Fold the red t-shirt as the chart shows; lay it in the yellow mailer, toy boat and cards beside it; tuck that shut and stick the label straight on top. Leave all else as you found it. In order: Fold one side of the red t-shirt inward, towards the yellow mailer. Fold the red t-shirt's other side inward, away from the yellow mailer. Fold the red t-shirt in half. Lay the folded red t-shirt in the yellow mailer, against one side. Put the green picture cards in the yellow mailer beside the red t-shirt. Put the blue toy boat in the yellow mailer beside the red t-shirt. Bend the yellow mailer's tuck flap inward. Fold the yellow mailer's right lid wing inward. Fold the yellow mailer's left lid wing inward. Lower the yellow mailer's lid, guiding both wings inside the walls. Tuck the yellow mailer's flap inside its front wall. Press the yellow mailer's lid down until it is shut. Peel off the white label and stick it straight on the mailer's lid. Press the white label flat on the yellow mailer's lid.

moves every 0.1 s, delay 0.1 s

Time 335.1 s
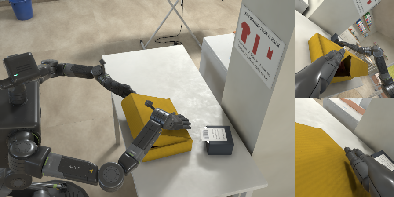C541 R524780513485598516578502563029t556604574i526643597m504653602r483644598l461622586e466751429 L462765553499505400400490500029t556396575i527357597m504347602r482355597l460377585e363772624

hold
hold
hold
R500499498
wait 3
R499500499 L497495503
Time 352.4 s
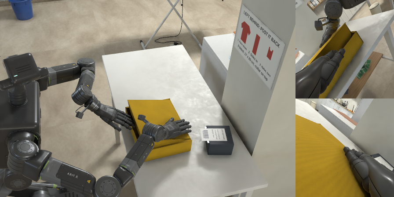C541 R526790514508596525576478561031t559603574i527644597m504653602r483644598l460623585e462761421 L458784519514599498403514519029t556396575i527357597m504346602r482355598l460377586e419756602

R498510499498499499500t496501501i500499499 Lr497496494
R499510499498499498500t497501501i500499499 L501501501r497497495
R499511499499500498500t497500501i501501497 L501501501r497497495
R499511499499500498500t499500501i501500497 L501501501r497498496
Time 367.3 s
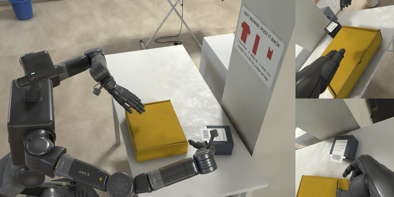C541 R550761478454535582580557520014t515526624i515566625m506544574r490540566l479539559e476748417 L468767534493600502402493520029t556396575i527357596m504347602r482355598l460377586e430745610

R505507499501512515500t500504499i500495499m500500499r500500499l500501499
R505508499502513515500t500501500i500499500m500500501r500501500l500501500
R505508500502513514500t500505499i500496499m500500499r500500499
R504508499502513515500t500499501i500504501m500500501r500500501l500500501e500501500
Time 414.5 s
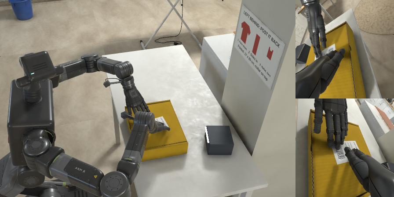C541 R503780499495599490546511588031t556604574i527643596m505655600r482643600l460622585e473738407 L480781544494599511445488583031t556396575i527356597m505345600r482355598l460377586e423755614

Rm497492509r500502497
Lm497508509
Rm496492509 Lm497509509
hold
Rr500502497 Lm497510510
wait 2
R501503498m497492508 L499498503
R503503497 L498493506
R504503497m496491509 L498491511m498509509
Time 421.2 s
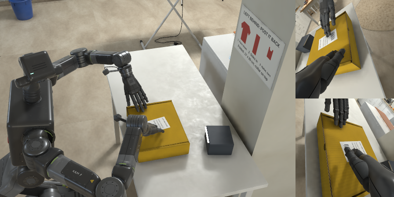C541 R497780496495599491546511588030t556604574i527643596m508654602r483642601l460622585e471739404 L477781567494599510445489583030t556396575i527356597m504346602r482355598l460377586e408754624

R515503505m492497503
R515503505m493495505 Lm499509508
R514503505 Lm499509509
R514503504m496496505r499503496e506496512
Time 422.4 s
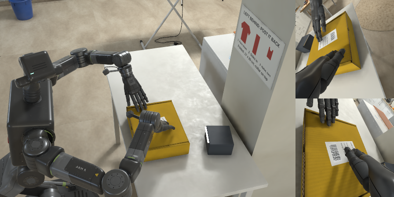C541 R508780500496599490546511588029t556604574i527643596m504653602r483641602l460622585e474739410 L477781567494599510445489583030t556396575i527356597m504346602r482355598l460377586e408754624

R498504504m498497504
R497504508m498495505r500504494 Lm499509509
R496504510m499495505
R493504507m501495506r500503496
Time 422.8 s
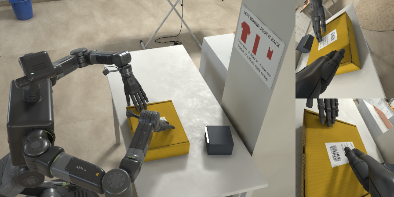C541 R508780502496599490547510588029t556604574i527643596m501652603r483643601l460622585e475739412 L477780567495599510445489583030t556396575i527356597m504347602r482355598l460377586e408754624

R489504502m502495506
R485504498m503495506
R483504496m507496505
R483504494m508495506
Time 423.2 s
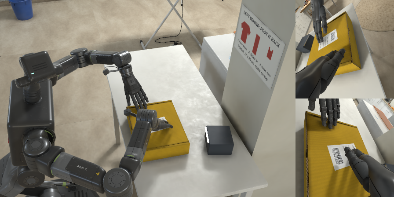C541 R505780502496599490548511587030t556604574i527643596m498653601r483643601l460622585e475739411 L477781567495599510445489583030t556396575i527356597m505347602r482355598l460377586e408754624

R483504494m505495506
R484503494m506494507r499502497
R484503494m506493508r499502496
R484503494m506493508r499503496
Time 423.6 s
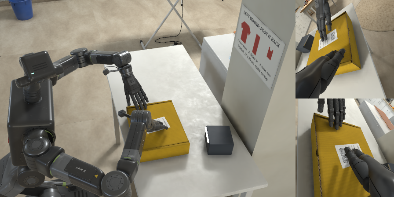C541 R499780500495599490548511587031t556604574i527643596m503655600r483643600l460622585e473739407 L477781567495599510445489583030t556396575i527356597m505347602r482355598l460377586e408754625

R483503494r500503495
R483503494r500503495
R484503494m503492509r500503495
R484503495m503491509r500501498e498497496
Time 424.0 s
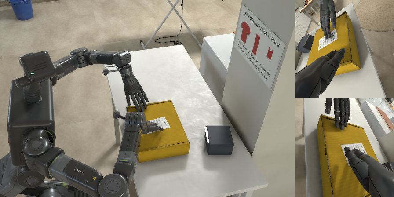C541 R493780498495599490548511587031t556604574i527643596m506655600r482644599l460622585e471739404 L477781567495599510445489583030t556396575i527356597m505347602r482355598l460377586e408754625

R484503495m502491509r500500499
R484503494m502491509
R483503494r500502497
R483504494m501491509
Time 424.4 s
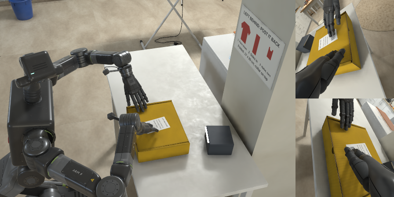C541 R488780496495599490548511587030t556604574i527643596m506654601r482642601l460622585e470738402 L477781567495599510445489583030t556396575i527356597m505347602r482355598l460377586e408754625

R483504494r500503496
R486503496r500503495
R490503502r500503495
R493503507m502491509r500504494
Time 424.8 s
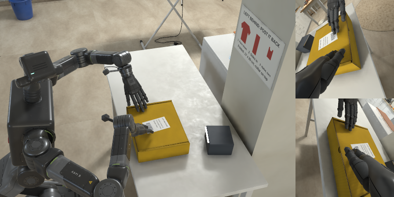C541 R483780495496599490548511587030t556604574i527643596m504653601r482642601l460622585e469738400 L477781567495599510445489583030t556396575i527356597m504347602r482355598l460377586e408754625

R494504509r500503496
R497504509 Lm498509508
R503504508m505493507
R509504507 L499503501
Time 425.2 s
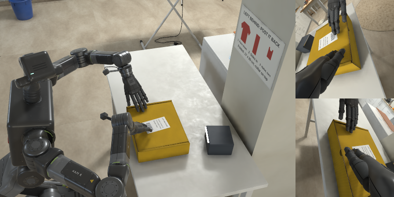C541 R482780498496599491548510587028t556604574i527643596m502651604r483643600l460622585e471738403 L477780566495599510445489583029t556396575i527356597m504347602r482355598l460377586e408754624

R512505506m505496505
R513505506
R514505506 Lm500508509
R511505505m499496504
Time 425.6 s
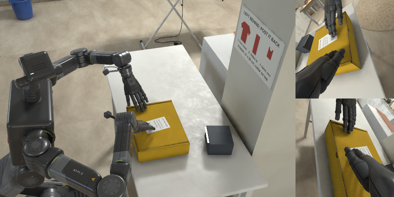C541 R486780500496600491547510588029t556604574i527643596m510651605r483643600l460622585e472739405 L477781566494599510445488583029t556396575i527356597m503347602r482355598l460377586e409754624

Rm495496505
R502504500m494496504 Lm500509510
Rm492497504
Rm492496504
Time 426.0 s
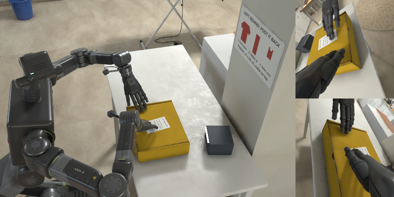C541 R489780501496599491546510588029t556604574i527643596m511652603r483643600l460622585e472739406 L477780567494599510445488583030t556396575i527356597m504346602r482355598l460377586e408754624

R502504500m491497504 Lm500510509
R506504501m494497504
R511504503m493496504e504496508
R514503504m493493507
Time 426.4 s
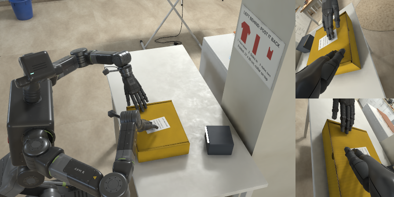C541 R490780501495599490546511588031t556604574i527643596m507655601r483643600l460622585e473739407 L477781567494599510445489583030t556396575i527356597m504347602r482355598l460377586e409754624

R515503505m493492507r499502497
R515503505m493495505
R515503504m493495505 Lm499510510
R514504504m494495505
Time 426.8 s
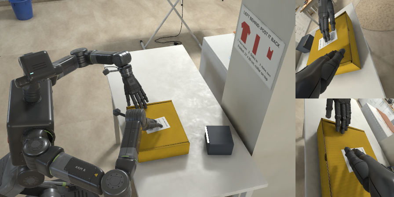C541 R496780503496599490546511588030t556604574i527643596m504653602r482642601l460622585e474738410 L477781567494599510445488583030t556396575i527356597m504347602r482355598l460377586e409754624

R514503505m496495505
R514503505r500503496
R514504505m497495505r500503495
R514504505m498495505r500503496
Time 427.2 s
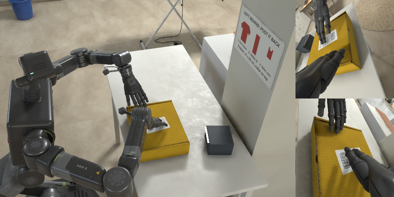C541 R501780505495599490546511588030t556604574i527643596m502653602r483642601l460622585e476739413 L477780567494599510445489583029t556396575i527356597m504347602r482355598l460377586e408754624

R514504505
R508504506m498496505
R502504507m498496505
R497504508m499496505
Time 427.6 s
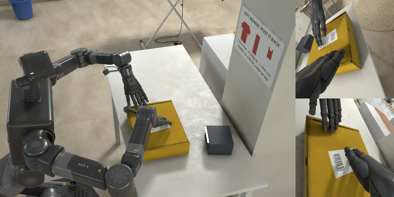C541 R505780508495599490546511588029t556604574i527643596m502653602r483642601l460622585e477739416 L477780567494599510445489583029t556396575i527356597m504347602r482355598l460377586e408754624

R495504509
R491505505
R487504500m502496504 Lm500509510
R484504496
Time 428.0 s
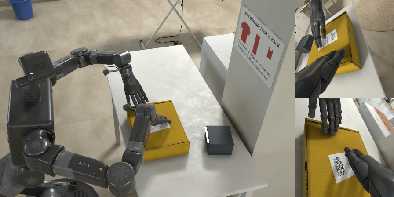C541 R504780510496599490548510587030t556604574i527643596m497654601r483642601l460622585e477739417 L477780567494599510445489583029t556396575i527356597m505347602r482355598l460377586e408754624

R483503495m505495506
R484503494m506494507e499496496 Lm499508509
R484503494m506494508r500503496
R484503494m507493508
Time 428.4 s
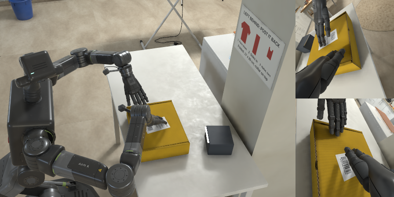C541 R498780508495599490548511587031t556604574i527643596m500655600r483643600l460622585e476738414 L477781567495599510445489583030t556396575i527356597m505346602r482355598l460377586e408754625

R484503494m507492509r500503495 Lm498509509
R484503494m508492509r500503495 Lm498510510
R483503494r500501497 Lm498508508
R483503494r500500499
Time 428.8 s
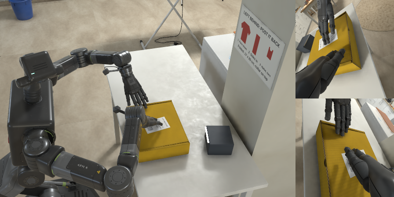C541 R494780507495599490548511587031t556604574i527643596m504655600r483644599l460622585e475738412 L477780567495599510445489583030t556396575i527356597m505347603r482355598l460377586e408754625

R484503494m503493508
R484503494r500502497 Lm499508507
R483503494
R483503494m501493507r500503496
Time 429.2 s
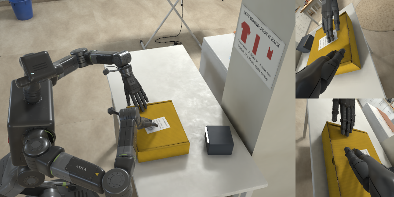C541 R487780504495599490548511587031t556604574i527643596m507655600r483642601l460622585e474738409 L477781567495599510445489583030t556396575i527356597m504347602r482355598l460377586e408754625

R484503494r500503496 Lm498509508
R484503494m500493508r500503495 Lm498510509
R485503494m500490509r500503495 Lm498509509
R489503496m500490510r499503494 Lm499508508
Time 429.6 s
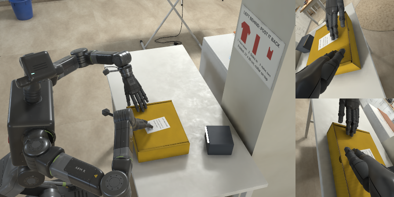C541 R482781502495599490548511587031t556604574i527643596m506655600r483643600l460622585e473738407 L477781567494599510445489583029t556396575i527356597m504347601r482355598l460377586e409754624

Rr499503494
Rm501490510r499503496 Lm499508509
Rr500502498
Rm501489511
R497499498 L499498501m499510510
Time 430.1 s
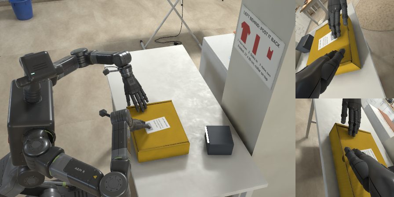C541 R480781502495599490547511587030t556604574i527643596m504654601r482645598l460622585e473738407 L477781567494599510445488583030t556396575i527356597m504346601r482355598l460377586e409754624

R497491498r500502497 L499490501
R497484497m501489511 L499483501
R498480498m501493507e500485501 L498479501m499507506
R498478498m500501499r500502498e500485502 L498477501m500497497
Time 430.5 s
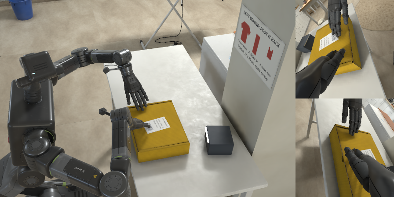C541 R480777501494599489547513587025t556604574i527643596m505644611r482645598l460622585e473735407 L477777567493599511445487582025t556396575i527356597m503355610r482355598l460377586e410752624

R499477498m499508493r500502498 L498477501m501493493
R499483499m499509491r500502497 L499483500m501492493
R500489500m499507493 Lm501495495
Lm500497497
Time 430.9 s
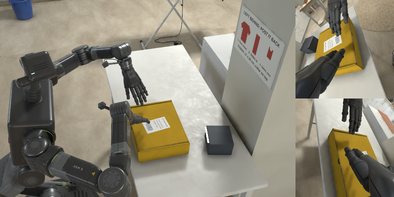C541 R480769501494599488547514587029t556604574i527643596m505651604r482645597l460622585e473731407 L477769568493599512445486582029t556396575i527356597m504349604r482355598l460377586e412749624

R499499499r500502498
Rr500502498 Lm500499499
hold
Rr500501498
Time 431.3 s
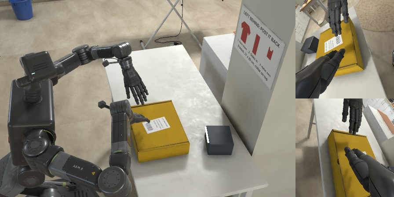C541 R480769501494599488547514587030t556604574i527643596m504653602r482646597l460622585e473731407 L477769568492599512445486582030t556396575i527356597m504347602r482355598l460377586e412749624

R499500500 L499499500
hold
Rr500502498
R499500500r500502498
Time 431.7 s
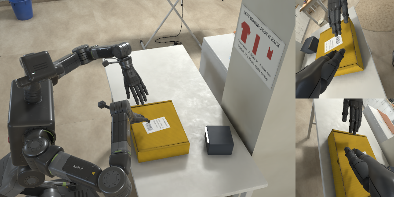C541 R480769501494599488547514587030t556604574i527643596m504653602r483644599l460622585e473731407 L477769568492599512445486582030t556396575i527356597m504347602r482355598l460377586e412749624

hold
Rr500501498
R499497498 L498497500
R496489488 L490489506e492493505
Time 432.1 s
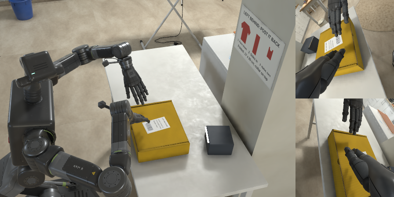C541 R480769501494599488547514587030t556604574i527643596m504653602r483645597l460622585e473731407 L477769568492599512445486582030t556396575i527356597m504347602r482355598l460377586e412749624

R494480477r500502498 L482480512e485489509
R491474470r500502498 L477474516
R491474469 L476473515
R492474470r499501498 L477474516
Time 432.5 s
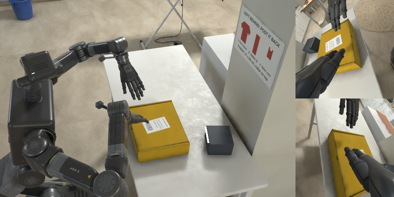C541 R477762492494599488547513587030t556604574i527643596m504653602r483646597l460622585e467729399 L470761573493599512445486582030t556396575i527356597m504347602r482355598l460377586e405745627

R493475470 L477474517
R492474470 L477475516
R492474470r500502498 L476474516
R492474470r500502498 L477474516
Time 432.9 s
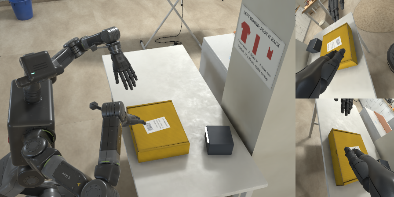C541 R474752480494599488547513587030t556604574i527643596m504653602r482644599l460622585e460727390 L461752579493599512445486582030t556396575i527356597m504347602r482355598l460377586e398741630

R493476472 L478476515
R495484481r500501498 L486484510
L494493504500500501500
hold
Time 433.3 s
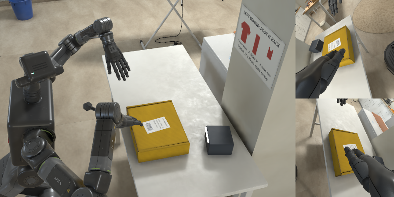C541 R472744471494599488547513587030t556604574i527643596m504653602r482645597l460622585e455726385 L454744584493599512445486582030t556396575i527356597m504347602r482355598l460377586e394739632

Rr500502498
R499499500r500502498
hold
Rr500501498
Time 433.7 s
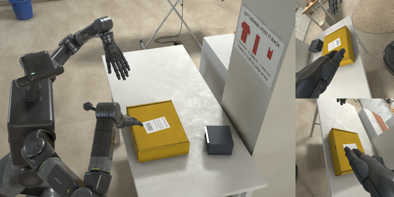C541 R472744471494599488547514587030t556604574i527643596m504653602r482646597l460622585e455726385 L454744584492599512445486582030t556396575i527356597m504347602r482355598l460377586e395739632

hold
hold
Rr500502498
Rr500502498
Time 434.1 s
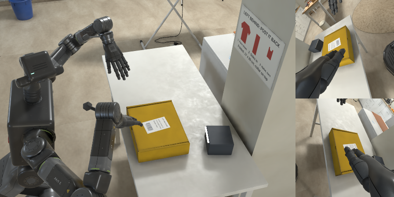C541 R472744471494599488547514587030t556604574i527643596m504653602r482644599l460622585e455726385 L454744584492599512445486582030t556396575i527356597m504347602r482355598l460377586e395739632

hold
Rr500501498
hold
hold
